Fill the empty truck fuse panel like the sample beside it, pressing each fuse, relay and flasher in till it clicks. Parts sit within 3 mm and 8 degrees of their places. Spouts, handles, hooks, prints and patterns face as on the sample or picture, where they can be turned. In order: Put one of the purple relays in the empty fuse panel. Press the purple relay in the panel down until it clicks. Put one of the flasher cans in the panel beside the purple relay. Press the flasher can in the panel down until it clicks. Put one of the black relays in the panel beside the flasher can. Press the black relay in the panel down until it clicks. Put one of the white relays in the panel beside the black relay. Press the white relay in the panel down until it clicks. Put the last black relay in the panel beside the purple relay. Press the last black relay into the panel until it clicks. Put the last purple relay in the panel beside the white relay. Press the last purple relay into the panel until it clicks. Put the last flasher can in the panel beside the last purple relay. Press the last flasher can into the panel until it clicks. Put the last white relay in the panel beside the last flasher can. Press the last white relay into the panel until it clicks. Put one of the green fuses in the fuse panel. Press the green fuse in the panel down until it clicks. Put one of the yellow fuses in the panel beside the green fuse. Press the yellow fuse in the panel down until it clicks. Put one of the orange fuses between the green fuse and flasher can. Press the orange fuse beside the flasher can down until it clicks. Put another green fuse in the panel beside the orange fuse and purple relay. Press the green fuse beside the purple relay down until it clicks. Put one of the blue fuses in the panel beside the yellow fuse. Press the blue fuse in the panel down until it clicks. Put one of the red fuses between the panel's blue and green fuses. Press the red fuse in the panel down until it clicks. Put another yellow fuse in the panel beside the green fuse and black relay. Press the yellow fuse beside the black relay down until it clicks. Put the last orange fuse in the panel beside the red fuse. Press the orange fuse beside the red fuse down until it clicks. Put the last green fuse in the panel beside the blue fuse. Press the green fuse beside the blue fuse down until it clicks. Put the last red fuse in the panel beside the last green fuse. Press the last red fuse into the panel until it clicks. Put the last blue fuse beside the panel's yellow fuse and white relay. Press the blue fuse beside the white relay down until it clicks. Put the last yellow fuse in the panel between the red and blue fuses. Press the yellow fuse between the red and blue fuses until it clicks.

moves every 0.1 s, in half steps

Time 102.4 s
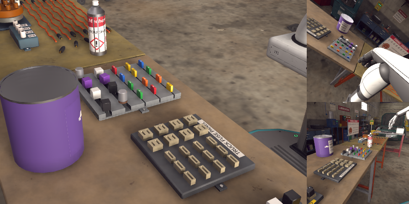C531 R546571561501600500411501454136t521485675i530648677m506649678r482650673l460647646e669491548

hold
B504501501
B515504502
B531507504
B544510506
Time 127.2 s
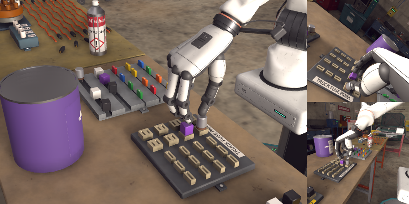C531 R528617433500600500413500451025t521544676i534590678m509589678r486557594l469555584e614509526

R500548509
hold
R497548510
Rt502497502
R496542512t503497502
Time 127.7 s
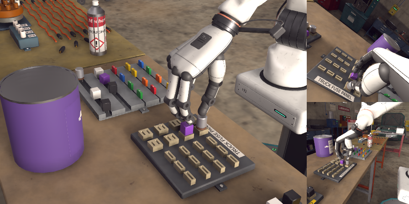C531 R528617433502600500413502451023t519545675i534590678m509589678r486557594l469555584e613509526

R496522507t504496502
R495498504t504492502i499503500m500503500
R493482505t504491502
R484470509t503492502
R458468523498502504500t499500500
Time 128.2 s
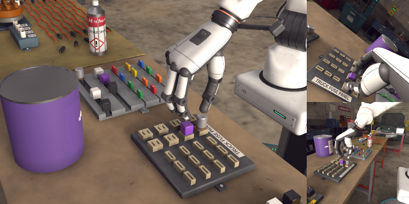C531 R526614434500600501413500451033t524537678i533592678m509592678r486557594l469555584e615509527

R434474535499506502500t498503499
R417484542499508502500
R410492545499508502500
R410496547500508504500
R410498547500508504500
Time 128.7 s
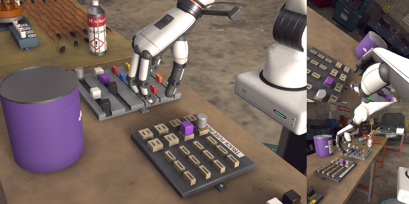C531 R505610444499600500410499456031t522540677i533592678m509592678r486557594l469555584e610509523

R410500547500508504500
R410502547500508504500
R413508545500508504500
R417518542500508504500
R432532534500506504500
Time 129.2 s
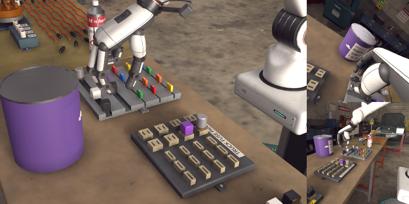C531 R481613456498600500407498463031t522540677i533592678m509592678r486557594l469555584e597511518

R453540525500504504500
R477536513
R493528505499502502500
R499516502
hold
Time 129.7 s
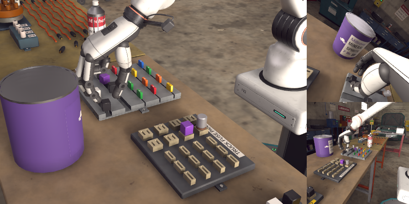C531 R474621459497600499406497465031t522540677i533592678m509592678r486557594l469555584e590513516

hold
hold
hold
hold
R503498499
hold
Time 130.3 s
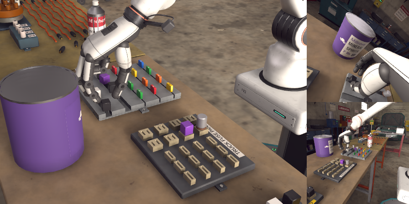C531 R474621459497600499406497465031t522540677i533592678m509592678r486557594l469555584e590513516

hold
hold
R502506501500502500500
R502512501500504500500
R502516501500506500500
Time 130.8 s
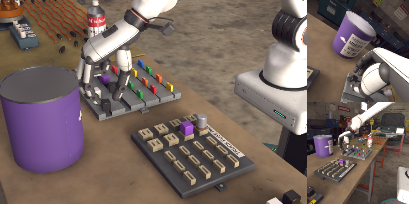C531 R474623459497600499406497467031t522540677i533592678m509592678r486557594l469555584e590513515

R502514501t499503500i500499500m500497500
R502512501t499505500i500493500m500495500
R502506501t500505500i500490500m500495500
R502502501t500505500i500496500m500495500
Rt500501500i500501500m500495500
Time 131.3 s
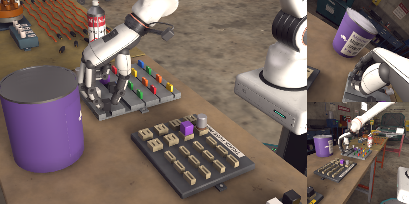C531 R474625459497600499405497468020t521545677i534586678m509587678r486557594l469555584e589513515

Rt501506498i500497499m500498499
Rt502516495i499491497m500494496r500501496l501501497
Rt502526491i498487496m500489494r500500496l501501496
Rt502523492r500500496
Rr500500496l501501496
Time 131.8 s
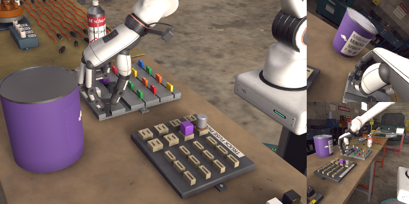C531 R474626459497600499405497468017t522548676i534585678m509586677r486557589l470556580e589514515

R501494503r500500496
R501480503t502523492m499488495r500501496l501501497
R506460501i498487496r500501496l500501497
R522436496502496501500t502524492r499501496l500501497
R543424491502492501500r499501496l500501497
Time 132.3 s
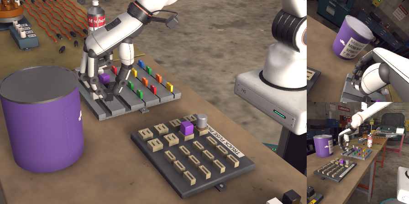C531 R477616458496600500406496466016t522548676i534585678m509586677r486558583l470558575e593512516

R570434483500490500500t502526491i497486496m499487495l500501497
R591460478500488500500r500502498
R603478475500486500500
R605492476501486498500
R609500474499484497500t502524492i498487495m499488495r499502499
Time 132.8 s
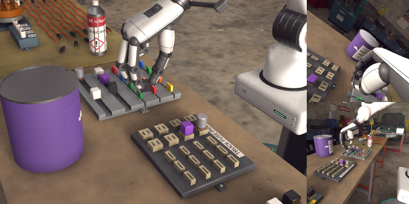C531 R502607452494600500410495456016t522548676i534585678m509586678r486560580l469559572e612509525

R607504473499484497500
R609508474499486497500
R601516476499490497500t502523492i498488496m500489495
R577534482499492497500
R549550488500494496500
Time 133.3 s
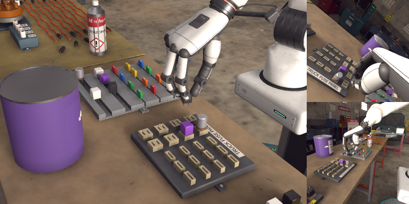C531 R526613446494600499415494447011t524551675i533580677m508586678r485561580l469559572e624510536

R523550494t499521493m500486494
R508538497
R500520500
hold
R502500501t498519494i498494498
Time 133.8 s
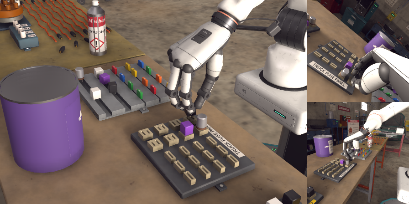C531 R528619446496600499416496446011t524551675i533580677m508586678r485561580l469559572e622510534

Rt498518494m500487495
R502500501500498500500t497517494
R502500501500488500500t497516494i499495498
R501498503502476501500t497516495m500488495
R503498504502472501500t497515495
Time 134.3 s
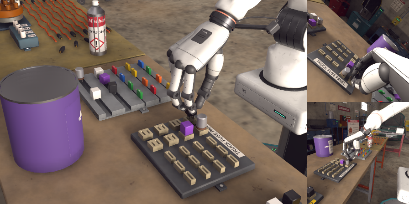C531 R529619446495600499423496436011t523551676i533580677m509586678r485561580l469559572e622510534

R504496502500474500500i499496499
R502498501500476500500
R500500500499486502500
hold
R501502503498500499500t497514496
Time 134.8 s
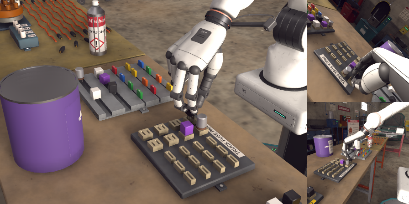C531 R529619446495600498432495427011t523551676i533580677m509586678r485561580l469559572e622510533

R501502503i499497499
R501504503t496513496m500489495
R500506500m500490495
R500508500t496512496i500498499m500491496
R502510501
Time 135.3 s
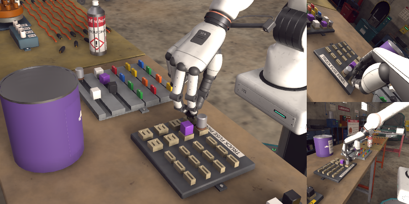C531 R529620446495600498432495427012t522550676i534580677m509587678r485561580l469559572e622510533

Rm500489495
Rt496513495m500488495
Rt496514495i499497499
Rt497515495m500488495
Rt497518494i499496499m499486495
R501510503
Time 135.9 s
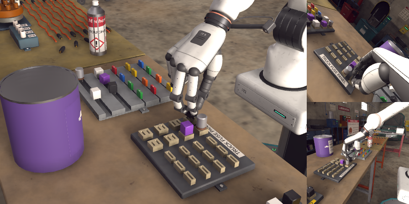C531 R529621446495600498432495427011t522551676i534580677m508586677r485561580l469559572e622510533

R501514503t498513496i499497499m500490496
R502512501t499503499i500499500m501497499
R502506501t500499500i500501500m501501500
R500504500t499498500i500502500m500501500
R500500500t499498500i500502500m500502500
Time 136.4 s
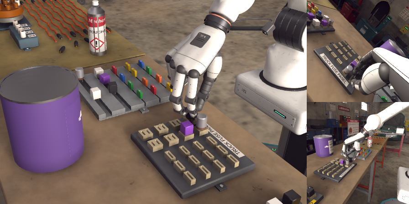C531 R529622446495600498432495427015t522548676i534581677m509588678r485561580l469559572e621509532

R500496500t500498500i500503500m500502500
R500492500t500497500i500504500m500503500
R500482500t500498500
R499474502t500498501i500504501m500500499r500497504l500498504
R499470502t499498501i500504501m500499500r501498504
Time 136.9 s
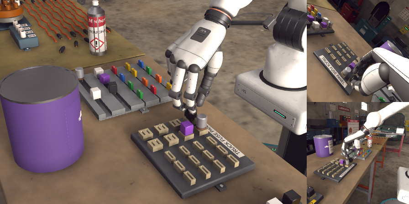C531 R529618446495600498432495427023t522545676i534587677m509591677r486559582l469558574e623510533

R497472501500502500500t499498500i500504501r501497509l501497505
R490482497501512498500l501499507
R483494493502522496500t500499500r499500505
R480500492503526495500i500501500r499500503l501500505
R480500492502528496500r500500503
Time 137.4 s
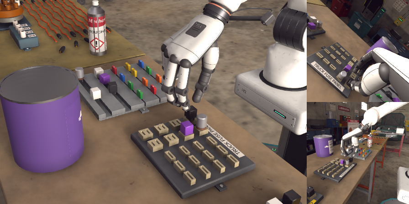C531 R525615444498600500421498439026t521543676i534590678m509590678r486558591l470556583e621509532

R479500493502528496500
R483500493501524498500r500500502l500500501
R488506496502514501500
R497514501502504501500
R501526503
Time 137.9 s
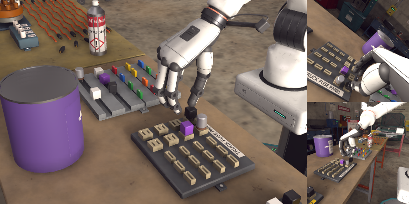C531 R522617443500600501413500451026t521543677i534590678m509590678r486558594l470556585e617509529

R500534504
R499540506
R500546509
R500548509
R499548511t500499501
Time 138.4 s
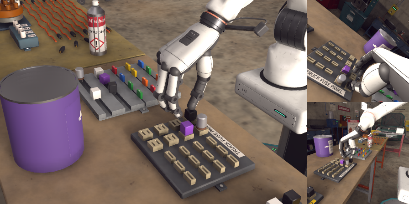C531 R523619443501600501413501450025t520544675i534590678m509590678r486558594l470556585e615509527

hold
Rt502498502
R496540512
R498520508t503497502
R496496507t503494502i500502500m500502500
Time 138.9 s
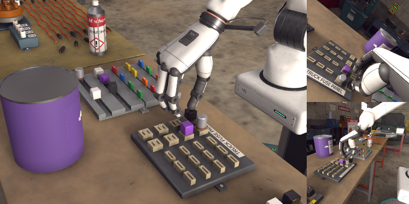C531 R523619443502600502413503450024t520545676i534590678m509590678r486558594l470556585e615509527

R489482508t503493502
R479470514m500502500
R454468528t499500500
R428476541499502502500t499502499
R413486549
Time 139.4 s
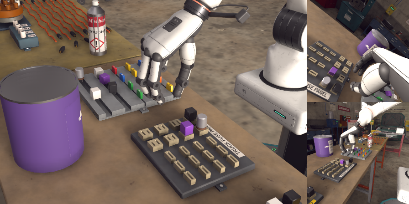C531 R510613449500600501413500451031t522540677i534592678m509593678r486558594l470556585e615509527

R410492550500502500500
R408496553
R408498553500504500500
R408498553
R410500550
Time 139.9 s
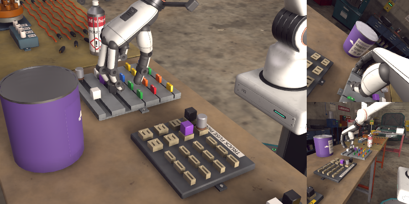C531 R486613463502600501412502453031t522540677i534592678m509593678r486558594l470556585e602510521

R409504552501502503500
R415512550
R428522541501502503500
R445532532
R471532516501502503500
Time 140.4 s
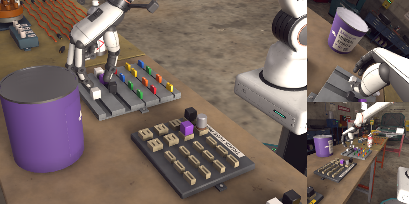C531 R466619474502600501411502454031t522540677i534592678m509593678r486558594l470556585e586514519

R490526506
R502514501
hold
hold
hold
hold
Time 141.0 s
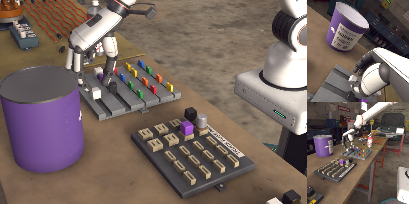C531 R465621474501600502411501454031t522540677i534592678m509593678r486558594l470556585e584515518

R502504501
R503512499500502500500
R503516499
R502516501t500503500i500498500m500497500
R501512503t500505500i500496500m500495500
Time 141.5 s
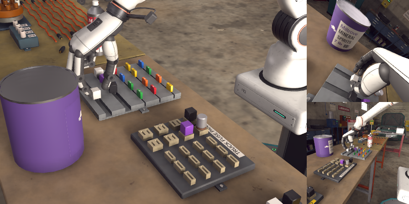C531 R466624474501600502411502455029t522541677i534592678m509592678r486558594l470556585e583515518

R502506501i500496500m500495500
R502500501t500504500i500495500m500495500
Rt500504500i500495500m500496500
Rt500509497i499497499m500496498r500500499l501500499
R502500501t501519494i498493497m499492496r500500496l501500496
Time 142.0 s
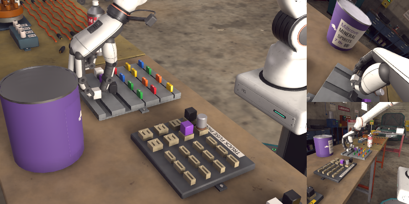C531 R465625474501600502411501455019t522546677i534586678m509586678r486558593l470556584e582515518

Rt502522492i498491496m499490495
Rt501520494r500500496l501501496
Rt501521493i499489497r500500496l501501496
R502494501t501522492i498488496m500489495r500501496
R502478501i498489496r500501496l500501497
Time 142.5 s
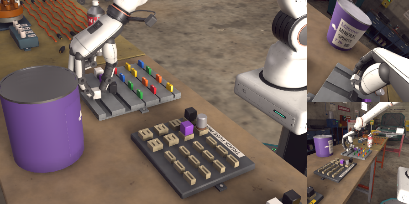C531 R466625474501600502411502455017t522548676i534587678m508586677r486558586l470557578e582515518

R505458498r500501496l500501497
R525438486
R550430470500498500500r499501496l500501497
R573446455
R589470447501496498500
